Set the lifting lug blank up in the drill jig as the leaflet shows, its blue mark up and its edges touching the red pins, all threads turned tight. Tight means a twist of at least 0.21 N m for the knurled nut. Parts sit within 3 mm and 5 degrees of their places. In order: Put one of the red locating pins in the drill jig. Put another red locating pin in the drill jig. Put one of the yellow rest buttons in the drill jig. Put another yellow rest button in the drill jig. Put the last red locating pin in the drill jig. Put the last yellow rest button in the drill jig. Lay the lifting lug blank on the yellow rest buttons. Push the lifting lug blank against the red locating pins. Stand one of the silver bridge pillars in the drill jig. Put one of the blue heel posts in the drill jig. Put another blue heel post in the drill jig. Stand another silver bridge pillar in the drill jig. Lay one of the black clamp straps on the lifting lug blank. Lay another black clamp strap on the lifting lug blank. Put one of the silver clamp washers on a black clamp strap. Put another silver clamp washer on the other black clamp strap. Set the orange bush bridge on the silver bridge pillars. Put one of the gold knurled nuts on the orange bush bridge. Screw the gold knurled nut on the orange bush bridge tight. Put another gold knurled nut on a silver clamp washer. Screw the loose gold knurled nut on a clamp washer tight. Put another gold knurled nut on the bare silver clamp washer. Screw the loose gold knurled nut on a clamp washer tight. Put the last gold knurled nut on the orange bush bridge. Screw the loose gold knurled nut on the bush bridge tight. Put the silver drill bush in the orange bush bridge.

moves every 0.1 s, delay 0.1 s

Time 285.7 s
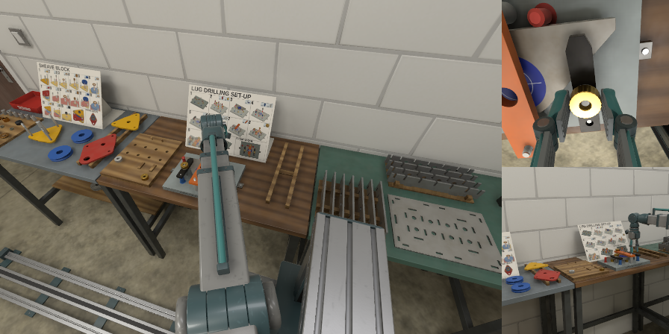C546 R466674410500600500589500454031e470619385

R500500500500569500500
R500500500499570500500
R500500500499570500500
R500500500499568500500
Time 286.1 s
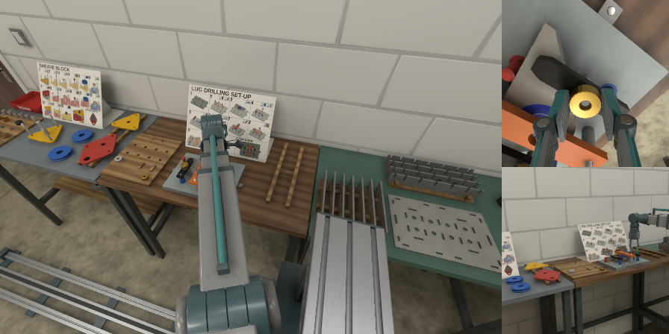C546 R466674410500600500526500403031e470619385

R500500500499558500500
R500500500500547500500
R500500500500539500500
R500500500499537500500
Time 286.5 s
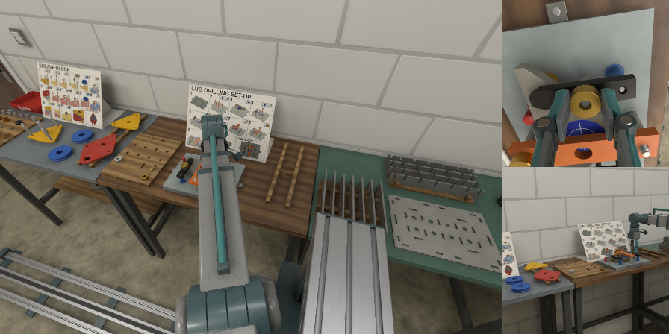C546 R466674410499600500451500413031e471619385

R500500500499536500500
R500500500499534500500
R500500500500528500500
R500500500500520500500
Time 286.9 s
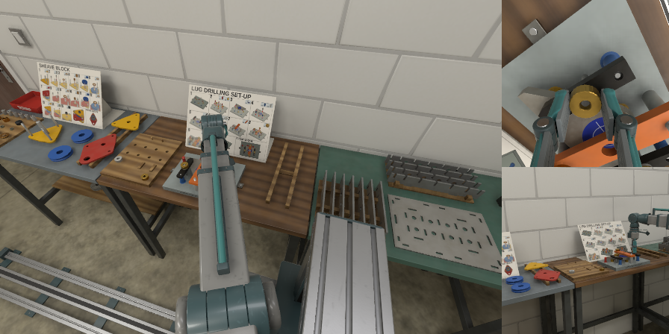C546 R466674410499600499422499437031e471619385

R500500500500515500500
R500500500500513500500
R500500500500512500500
R500500500500512500500
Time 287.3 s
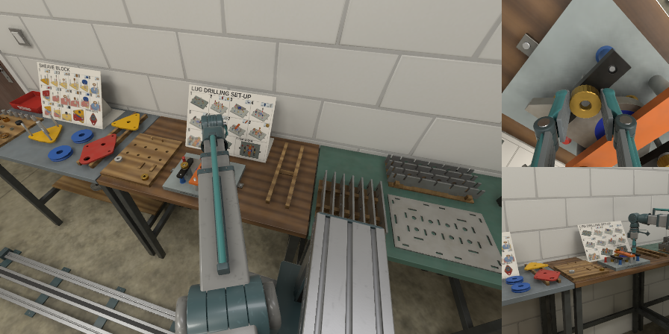C546 R466674410499600500410499456030e471619385

hold
R500500500500499500500
hold
hold
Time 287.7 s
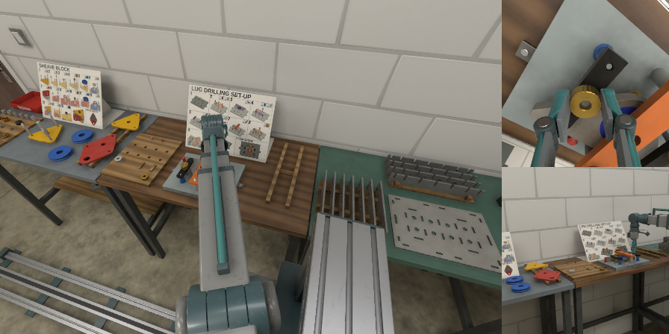C546 R466674410499600500407499463030e471619385

hold
hold
R500500500500503500500
R500500500500507500500
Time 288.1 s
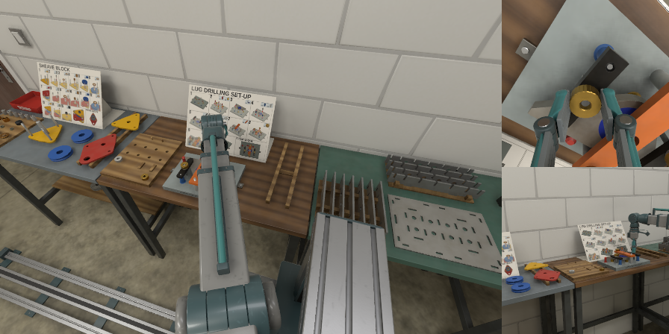C546 R466674410499600500408499461030e471619385

R500500500500508500500
hold
hold
hold
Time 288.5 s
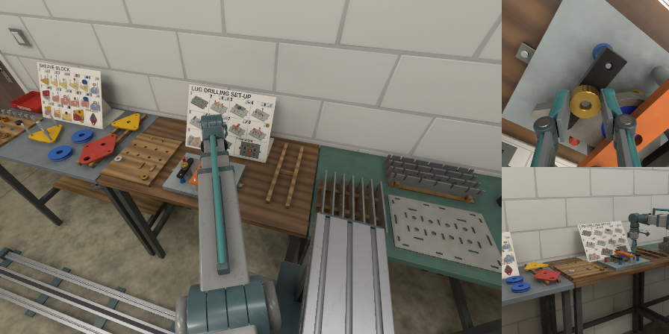C546 R466674410499600500406499466030e471619385

R500500500500501500510
hold
hold
hold
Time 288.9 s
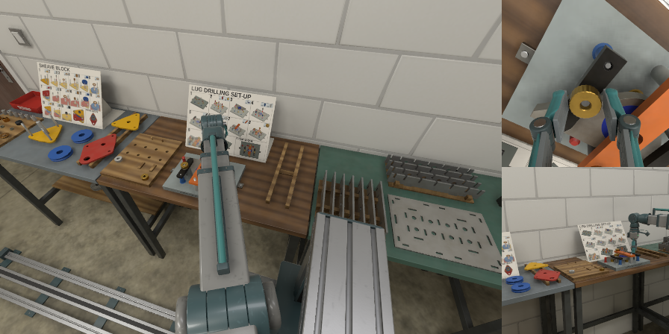C546 R466674410499600500406499467040e471619385

R500498500
R499490500500499500500
R496480499500496500500
R485474495500490500500
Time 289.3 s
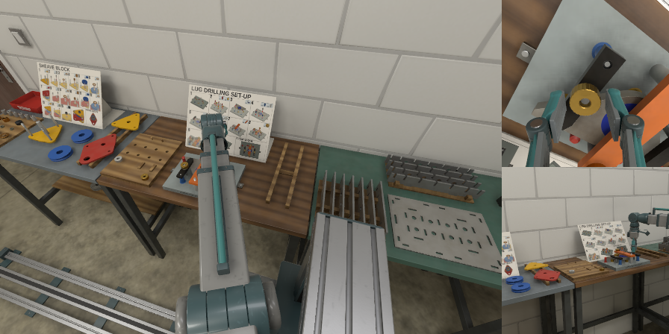C546 R466671410499600500406499465041e470616385

R472473492500484500500
R462481490500479500500
R458490490500478500500
R457499491500477500500
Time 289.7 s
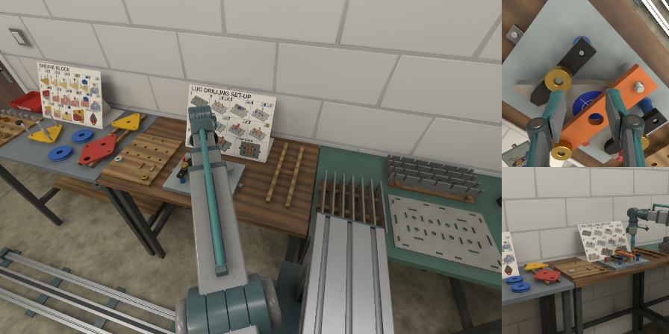C546 R457664407500600500414500449041e464611383

R458503493500477500500
R460505495500477501500
R462506496500477501505
R463507498500477501500
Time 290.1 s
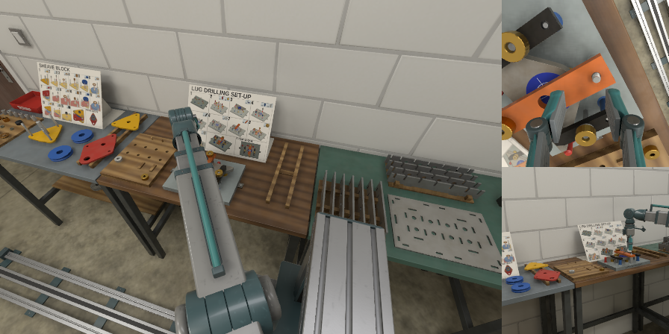C546 R442665405500600500431500427041e452611382

R464508499500477500500
R465508500500477500500
R465508501500477500500
R465508502500477500500
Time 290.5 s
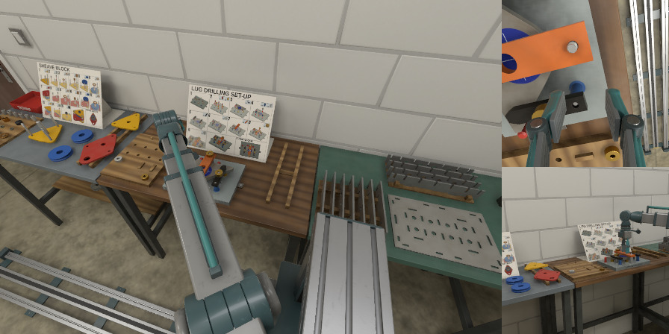C546 R430667404500600500454500411041e441613382

R465508503500477500500
R465508504500477501500
R466508505500477501500
R465508507500477500500
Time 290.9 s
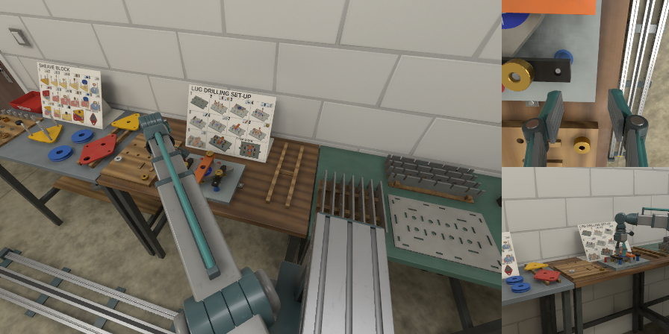C546 R417670406500600500481500402046e430615383

R465508508500477500500
R463509510500477500500
R463509511500477500500
R461510513500477500500
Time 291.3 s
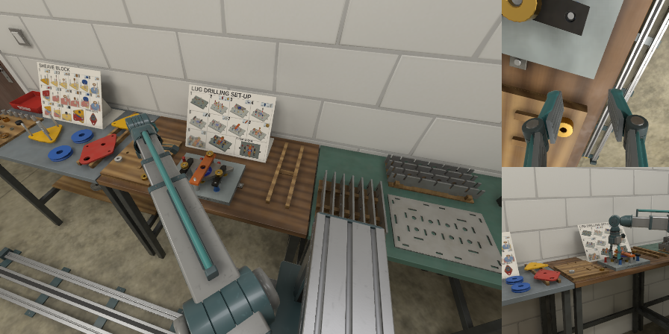C546 R405673409500600500509500400046e420618387

R460510514500478500500
R459512516500478501500
R461514517500480501500
R469516514500484500500
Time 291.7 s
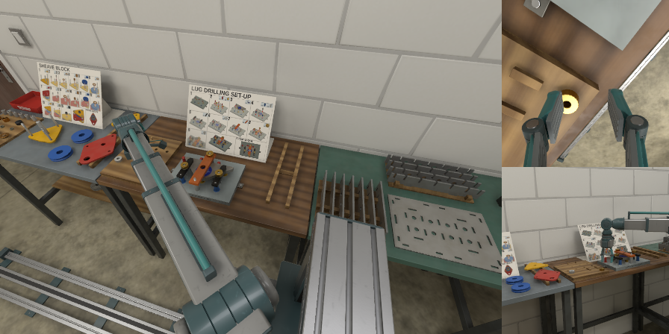C546 R389678414500600500538500407046e404622394

R479515510500489500500
R490510505
hold
hold
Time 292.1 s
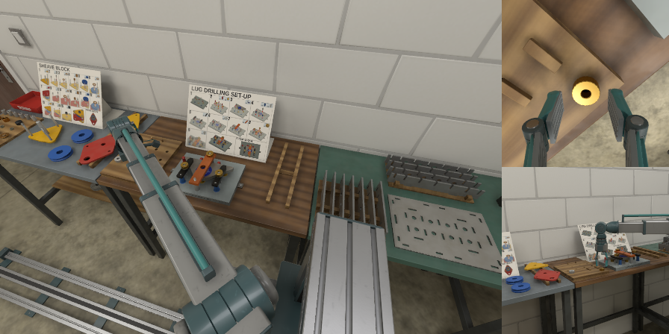C546 R384682417501600500547500412046e399625397

hold
R500508499500499500500
R500514498
R500517498
R500514499
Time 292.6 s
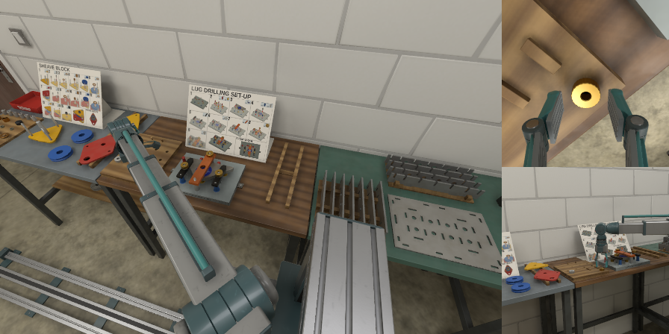C546 R384685417500600500548500412046e399628396

hold
hold
hold
R500500500500500501476
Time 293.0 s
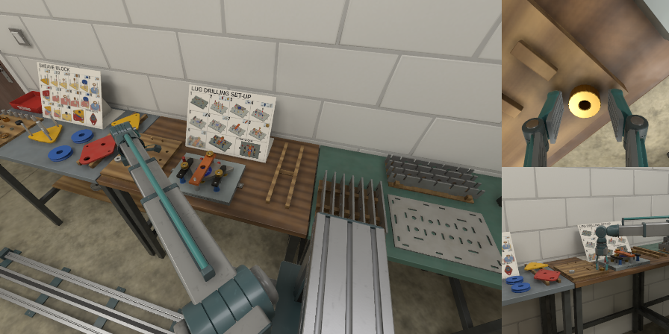C546 R384687416500600500548500412046e399630396

hold
hold
hold
hold
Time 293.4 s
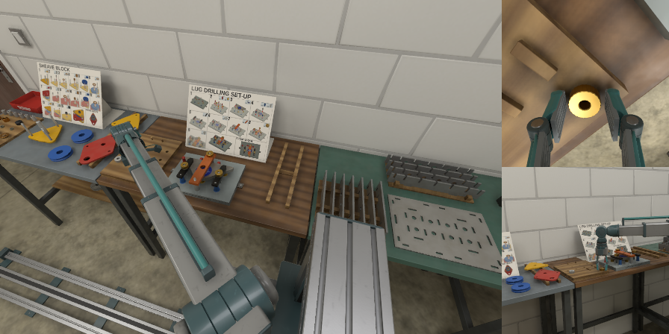C546 R384687416500600500548500412034e399630396

hold
hold
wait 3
R505491499500499500500
R512482497500497500500
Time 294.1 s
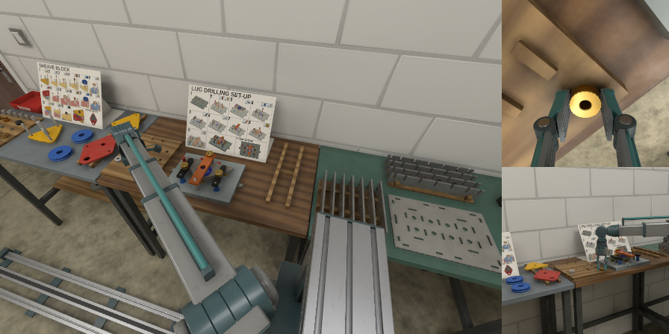C546 R384687416500600500548500412030e399629396

R526474493500494500500
R539471490500491500500
R550473487500488500500
R554474486500486500500
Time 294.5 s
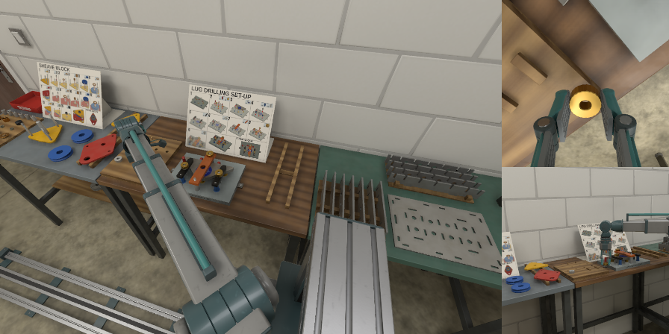C546 R394679414499600500554501416030e406624394

R556476485500485499500
R556476485500485499500
R557477485500484499500
R557478486500484500500
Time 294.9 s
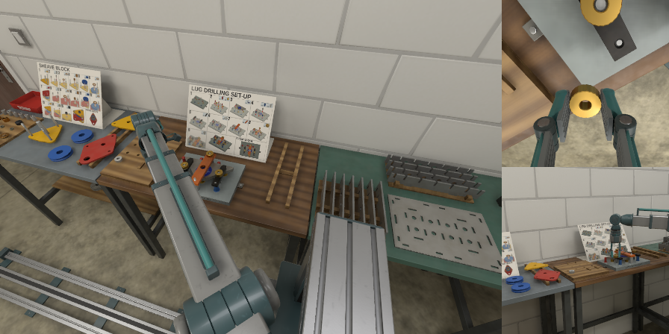C546 R413670409499600500568501427030e423616388

R558481485500485500500
R557486485500486500500
R552495486500488499500
R545505488500490499500
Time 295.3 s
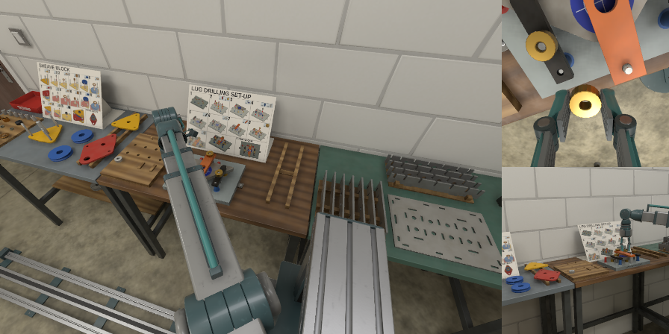C546 R433664404499600500581501441030e441611382

R530512492500493499500
R517515496
R506511499500498500500
hold
